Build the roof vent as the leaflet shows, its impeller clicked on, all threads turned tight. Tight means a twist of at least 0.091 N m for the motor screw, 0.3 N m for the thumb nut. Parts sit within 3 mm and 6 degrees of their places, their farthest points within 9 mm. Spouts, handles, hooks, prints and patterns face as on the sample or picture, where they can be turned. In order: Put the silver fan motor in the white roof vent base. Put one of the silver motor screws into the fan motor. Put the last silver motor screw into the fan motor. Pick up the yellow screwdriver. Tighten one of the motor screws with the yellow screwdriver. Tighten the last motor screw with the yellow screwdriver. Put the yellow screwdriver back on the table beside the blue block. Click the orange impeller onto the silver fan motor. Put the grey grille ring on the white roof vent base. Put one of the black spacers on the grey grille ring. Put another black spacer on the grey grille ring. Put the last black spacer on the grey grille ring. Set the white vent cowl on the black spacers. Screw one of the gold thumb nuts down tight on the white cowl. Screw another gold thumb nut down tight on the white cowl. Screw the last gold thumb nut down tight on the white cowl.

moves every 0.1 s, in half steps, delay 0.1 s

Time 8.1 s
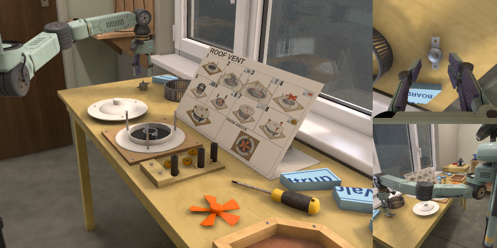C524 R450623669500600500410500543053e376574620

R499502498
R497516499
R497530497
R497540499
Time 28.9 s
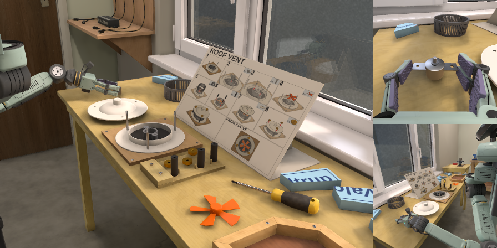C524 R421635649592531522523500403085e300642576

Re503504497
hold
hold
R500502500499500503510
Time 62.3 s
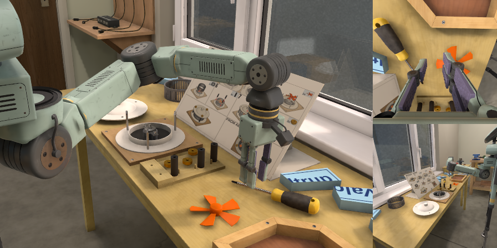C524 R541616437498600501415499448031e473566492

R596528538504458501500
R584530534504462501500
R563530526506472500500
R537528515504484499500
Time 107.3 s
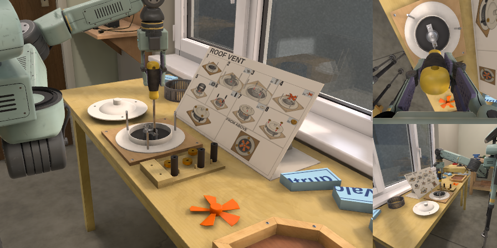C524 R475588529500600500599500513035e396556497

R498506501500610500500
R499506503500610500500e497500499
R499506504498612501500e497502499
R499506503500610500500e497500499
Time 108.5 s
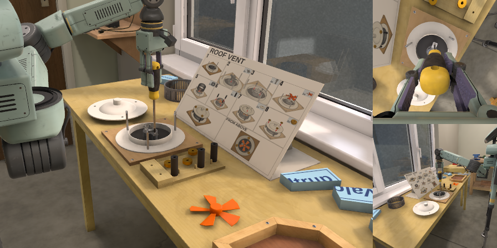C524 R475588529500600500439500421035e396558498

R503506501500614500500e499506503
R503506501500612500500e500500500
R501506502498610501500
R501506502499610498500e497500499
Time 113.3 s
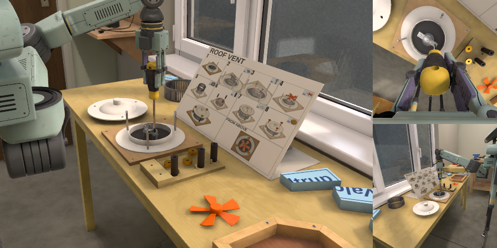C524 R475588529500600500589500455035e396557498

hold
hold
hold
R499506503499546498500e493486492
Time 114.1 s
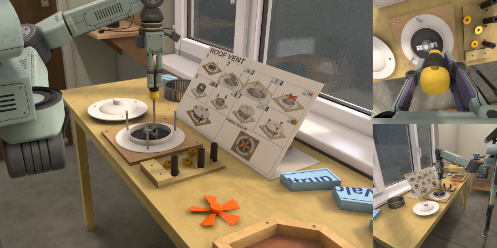C524 R474588529500600500532500405035e396558498

R501506502500524500500
hold
R500506500499502498500
hold
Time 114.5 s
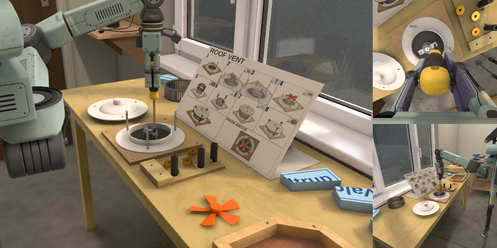C524 R475588529500600500504500400035e396558498

R501506502500508500500
R501506502498546501500e499498498
R501506502500588500500e497498499
R501506502499608498500e499506503
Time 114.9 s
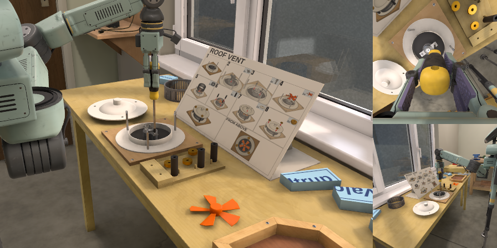C524 R475588529500600500480500402035e396557498

R501506504498602501500e497500499
R501506502500566500500
hold
hold
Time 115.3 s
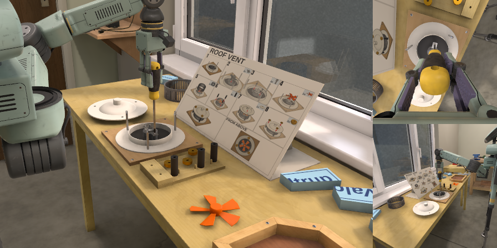C524 R475588529500600501430500429035e396557498

hold
R501506502498548501500
R501506502500594500500e500500500
R501506502500608500500
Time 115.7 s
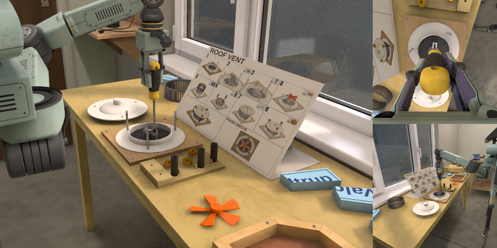C524 R475588530500600500415500448035e396558498

R503506501500602500500e498504501
R503506501498566501500
R501506502500526500500
R500506500
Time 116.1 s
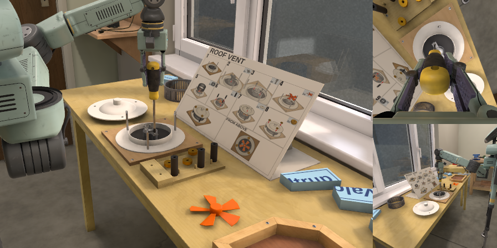C524 R475588530500600500400500503035e396558498

hold
R501506502500508500500
R501506502500546500500e497494497
R502506499500588500500e497494497
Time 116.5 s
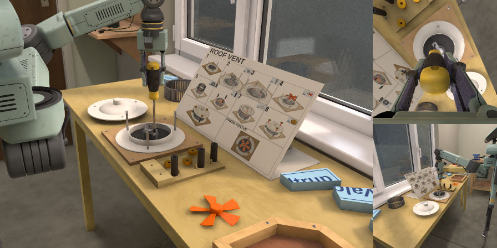C524 R475588530500600500400500510035e396558498

R502506499500608500500
R502506499500602500500
R501506502497566499500
hold
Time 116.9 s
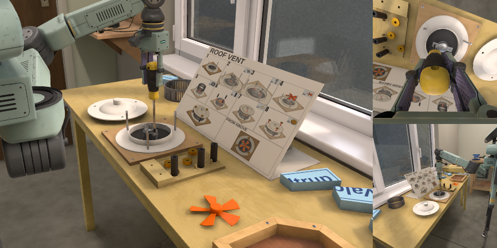C524 R475588530500600501431499572035e397559499

R500506500
R502506499500502500500
R502504499
R500494500
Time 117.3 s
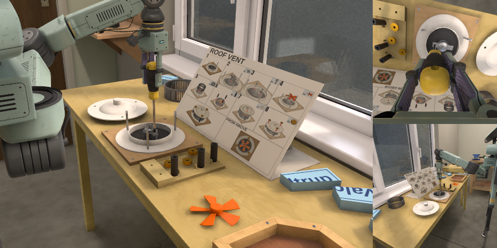C524 R475588530500600500434500576035e397560500

R500484500499494498500
R500484500500462500500
R498494501500426500500e496470487
R499500503500408500500
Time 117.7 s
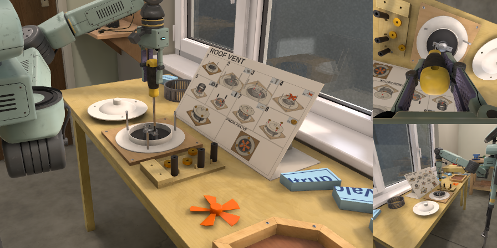C524 R475586530500600500421500561035e397559499

R498500501500406500500
R498502501500406500500e495484491
R498502501500406500500e496494495
R499500498500406500500e497500499
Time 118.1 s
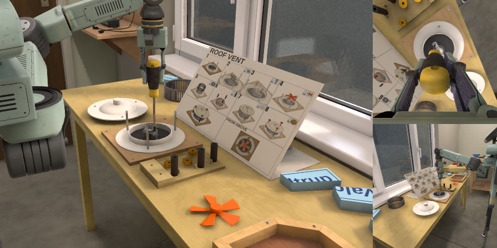C524 R475586530500600500400500495035e396553496

R499502498500406500500e497500499
R499502498500404500500e498502501
R498502501500412500500e499506503
R500508500500444500500
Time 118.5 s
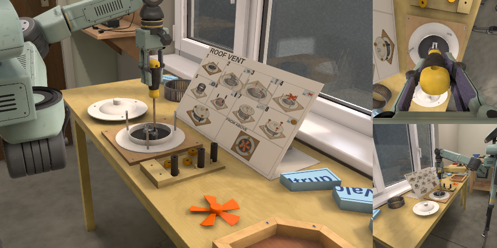C524 R475586530500600500427500431035e395553496

R500514500500486500500
R500512500500536500500
R500508500500574500500
R503506501500590500500e503522510
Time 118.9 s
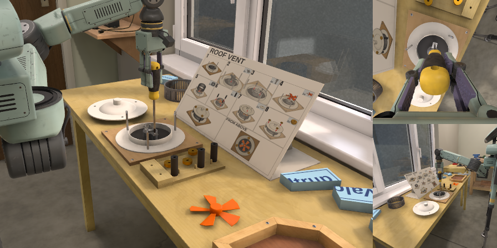C524 R475588530500600500425500434035e395555497

R503506501500590500500e501504502
R501506502500592500500
R501506502499586498500e499508503
R501506502500556500500
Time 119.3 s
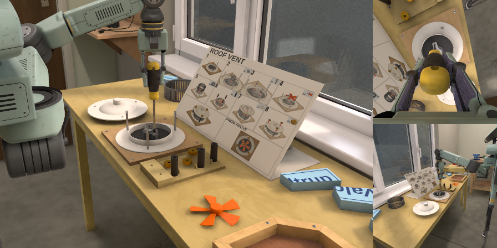C524 R475588530500600500400500494035e396557498

R502506499500522500500
hold
hold
R501506502499548498500e499504503
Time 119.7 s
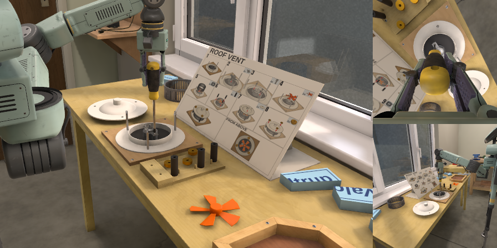C524 R475588530500600500401500510035e396557498

R501506502500592500500e497498499
R502506499500610500500
R502506499500602500500e503522510
R502506499500564500500
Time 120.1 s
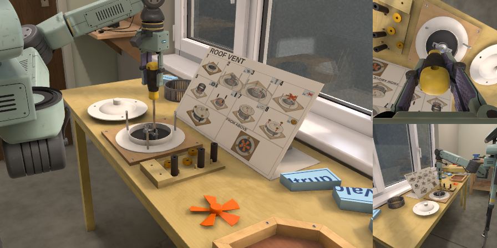C524 R475588530500600501426499567035e396558499

R501506502497526499500
hold
hold
R502494499
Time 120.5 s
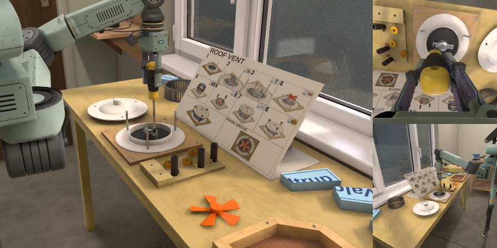C524 R475588530500600500440500580035e397560500

R500484500500494500500
R500484500500462500500
R500494500500426500500
R498500501500408500500e491470484
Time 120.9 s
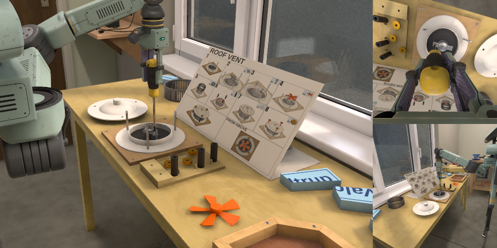C524 R475586530500600500431500572035e397558499

R498502501500406500500
R498500501500406500500e495484491
R498502501500406500500e497498497
R498502501500406500500e497500499
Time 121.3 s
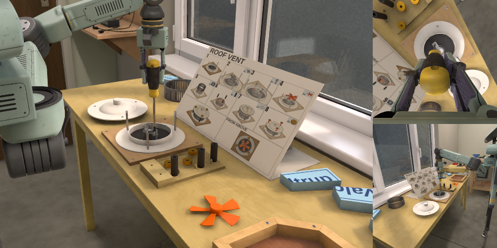C524 R475586530500600500400500502035e396553496

R499500498500404500500e497496497
R499500498500406500500e497498499
R497504499500412500500e499506503
R500510500500446500500
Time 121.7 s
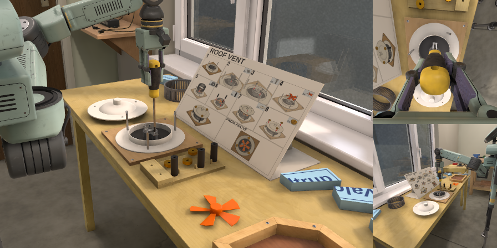C524 R475586530500600500422500437035e395553496

R500514500500486500500
R500510500500534500500
R501508502500572500500
R503506501500588500500
